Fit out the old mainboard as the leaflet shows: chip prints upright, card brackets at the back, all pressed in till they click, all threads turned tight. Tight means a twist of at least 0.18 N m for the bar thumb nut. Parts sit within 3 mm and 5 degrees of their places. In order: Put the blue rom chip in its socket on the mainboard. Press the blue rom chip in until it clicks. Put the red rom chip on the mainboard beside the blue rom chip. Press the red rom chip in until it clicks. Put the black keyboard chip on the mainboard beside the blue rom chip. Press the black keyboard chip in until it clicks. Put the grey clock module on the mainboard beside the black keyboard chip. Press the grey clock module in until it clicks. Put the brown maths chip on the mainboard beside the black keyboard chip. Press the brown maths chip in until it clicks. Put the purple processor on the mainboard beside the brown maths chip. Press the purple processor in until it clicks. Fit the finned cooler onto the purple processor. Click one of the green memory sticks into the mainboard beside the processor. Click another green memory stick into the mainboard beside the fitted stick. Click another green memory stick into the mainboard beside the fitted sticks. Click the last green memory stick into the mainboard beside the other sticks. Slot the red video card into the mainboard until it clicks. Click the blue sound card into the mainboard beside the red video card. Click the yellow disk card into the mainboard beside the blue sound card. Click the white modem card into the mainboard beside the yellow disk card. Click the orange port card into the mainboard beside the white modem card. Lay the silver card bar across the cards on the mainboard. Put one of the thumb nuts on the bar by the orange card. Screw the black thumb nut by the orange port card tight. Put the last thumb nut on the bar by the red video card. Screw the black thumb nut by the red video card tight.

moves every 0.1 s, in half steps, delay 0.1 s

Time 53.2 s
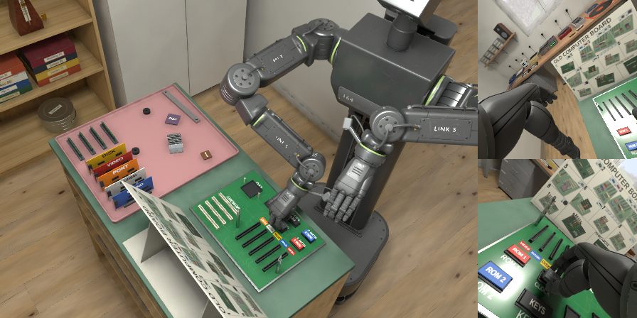C551 R543791428500600500421500438014t512524605i520551606m505551606r492535551l482534545e510716490 L566718401500600500561500579081t513510603i518411604m503410605r489410602l476412586e656667412

R500512500500498500500e506490492
R500512500e508488491
Re506490492 Le497504497
hold
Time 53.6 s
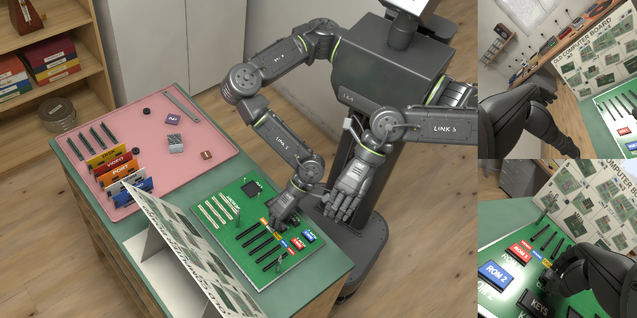C551 R543793428500600500422500438014t512524605i520551606m505551606r492535551l482534545e511714488 L566718401500600500561500579081t513510603i518411604m503410605r489410602l476412586e656666412

hold
hold
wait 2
Rt500504499i500498499m500498499
Rt500499500i500499500m500499500
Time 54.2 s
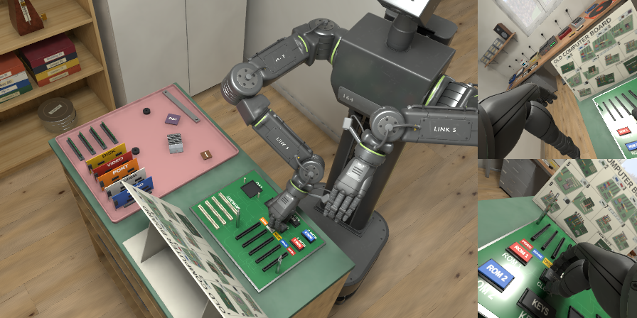C551 R543793428500600500422500438014t512524605i520551606m505551606r492535551l482534545e511714488 L566718401500600500561500579081t513510603i518411604m503410605r489410602l476412586e656667412

Ri500501500m500501500
R500500503t500499500i500502500m500502500
Rt500498500i500503500m500503500
Rt500497500i500503500m500503500
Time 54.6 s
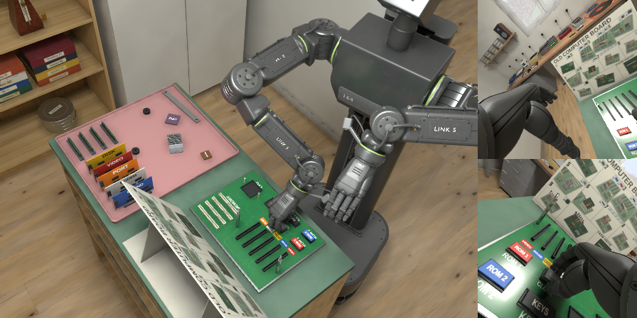C551 R543793428500600500422500438018t512522605i520552606m505552606r492535551l482534545e511714488 L566718401500600500561500579081t513510603i518411604m503410605r489410602l476412586e656667412

Rt500499500i500504500m500504500r500500501l500500501
Rt500501500r500499502
Ri500501500r500499504l500500501
Rt500502499m500500499r500499503l500500501
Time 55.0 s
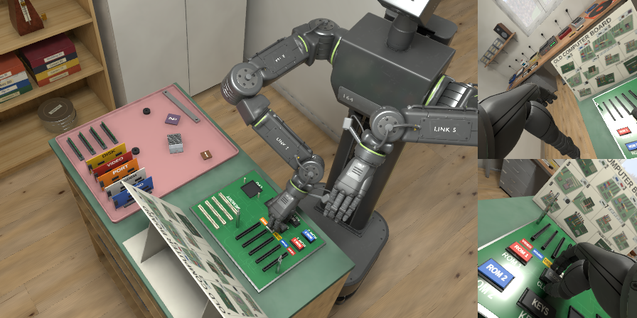C551 R543793428500600500422500438023t512521605i520556606m505557606r492534552l482534546e511714488 L566718401500600500561500579081t513510603i518411604m503410605r489410602l476412586e656667412

R501492502l500500501
R501482502r500500501l500500501e503482497 Le499502498
R501476504t500505500i500494500m500495500l501499503e503474497
R504478507500502500500m500496500e506468495
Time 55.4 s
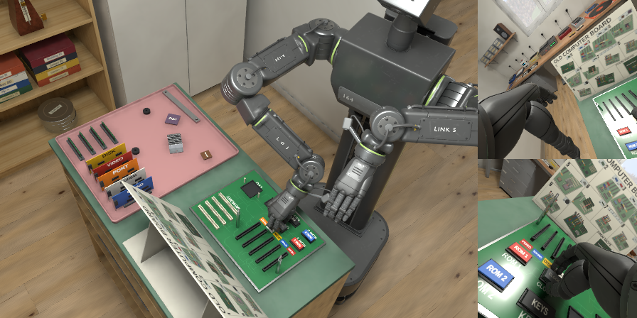C551 R543792428500600500422500438021t512523604i520556606m505556605r492533555l482534547e511712488 L566718401500600500561500579081t513510603i518411604m503410605r489410602l476412586e656668412

R504484507i500493500m500495500e506474495
Rt500505500i499495500m500495500e506482495
R501496504500502500500t500505500
R500500503t500501500i500498500m501500500e506490495
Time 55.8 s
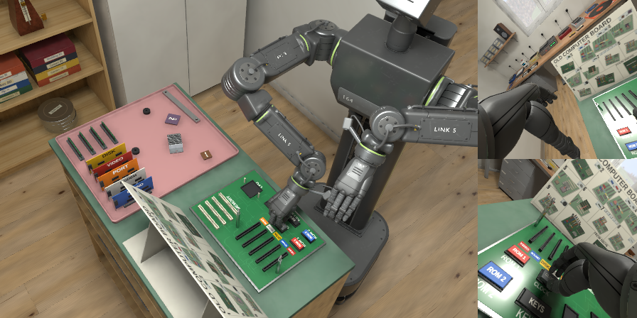C551 R543789429500600500421500438007t512529605i520548606m505549605r492533555l482533550e512708487 L566718401500600500561500579081t513510603i518411604m503410605r489410602l476412586e656668412

R500502503t502517493i498491496m500492496r500500499l500500499e508488491 Le496496498
R500506503t500502500i500500499m500498500r500500501l500500501e509486489
R500510503t501508498i500497499m500497499r500501500l500500499e511486488
R501514502t501508497i500496498m500498499r500500497l500500498e512490487
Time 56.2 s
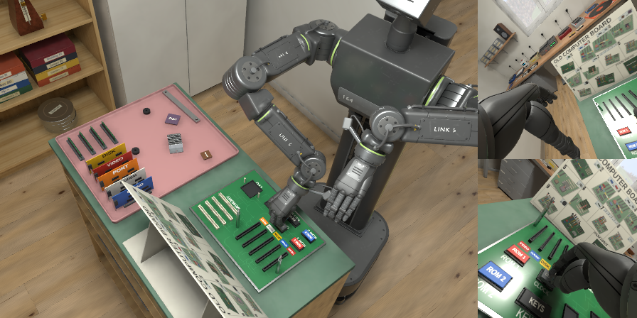C551 R543790429500600500421500439000t513535603i519545604m505545604r492533555l482533550e513706486 L566718401500600500561500579081t513510603i518411604m503410605r489410602l476412586e656667412

R501514502t500496501i500502501m500501501r499500500l500500501e514492488
R503516503r500500501e509500492
R503516503i501504502
Rt500495502m500502501
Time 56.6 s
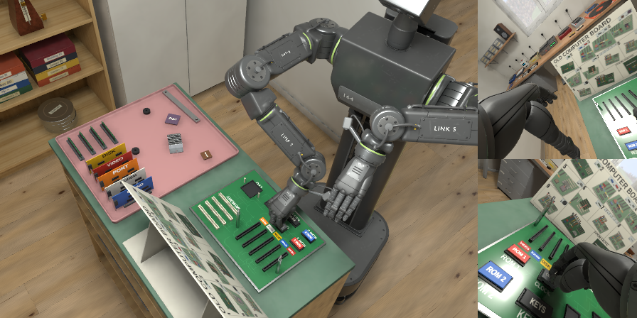C551 R543791429500600499421499439000t512536603i519544604m505545604r492534555l482533550e514705485 L566718401500600500561500579081t513510603i518411604m503410605r489410602l476412586e656668412

R501516504t500494502i501505501
Ri501506502m500502502
Rt500492503m500503502
Ri502506502
Rt500490503
R500510503i502507502
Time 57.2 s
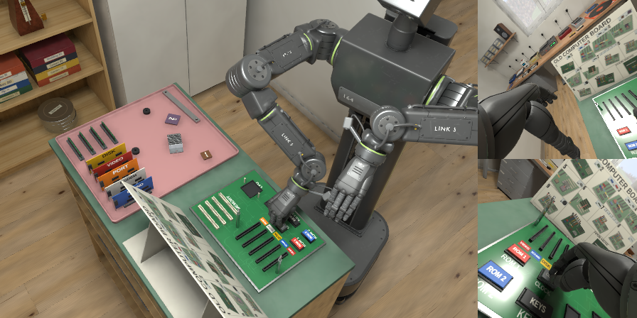C551 R543791429500600499421499439000t512537603i520545605m505546605r492534555l482533551e515704485 L566718401500600500561500579081t513510603i518411604m503410605r489410602l476412586e656668412

R500498503t501488503m501503502
R496486514502494499500t501481502i502513502m501509502
R488472532502482499500t501474501i501520501m501517501
R478466551500462500500t500480499i499519499m500523499
R473470566500438500500t499491499i499510499m499514499
